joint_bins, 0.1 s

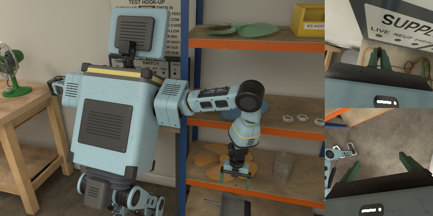R joints 49 115 -96 125 -126 18 -145, 104 -545 713, 0 -1 -100, 0 -100 1, 110. L joints 91 69 -60 117 55 -73 52, 565 373 927, 60 5 -80, 9 -100 1, 11. Torso joints 381. Base. Camera -915 -597 1611, 83 34 -44, 37 -93 -3

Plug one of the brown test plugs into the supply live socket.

128 128 128 128 128 128 128 255 127 129 129 128 127 131 128 0 128 128 128 128
